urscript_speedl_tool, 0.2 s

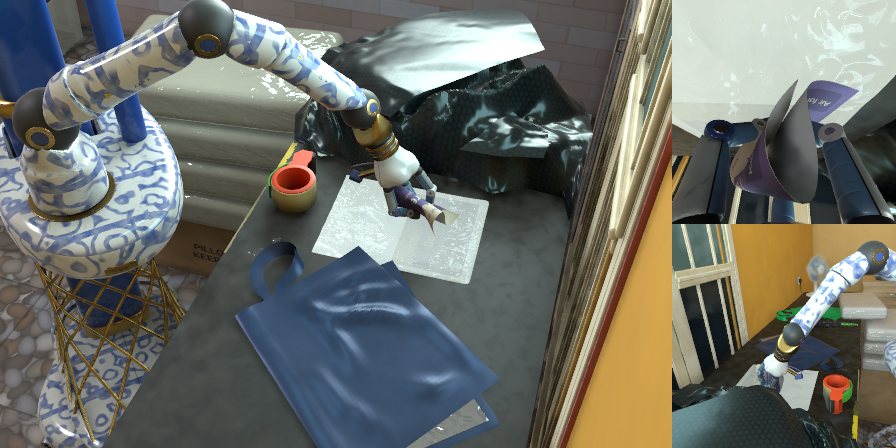R 145 1051 1117, 48 86 -17, 67 -24 70, 1, tips 0 -15 141, 4 0 140, -6 0 140. Camera 1071, -2 70 72, 100 2 0

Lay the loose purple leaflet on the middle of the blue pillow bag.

speedl(in_tool([0.000, 0.000, 0.000, 0.00, 0.00, 0.00]), a=5)
rq_move(254)
set_thumb([0.000, -0.032, 0.018])
set_index([0.040, 0.022, 0.029])
set_middle([-0.040, 0.021, 0.029])
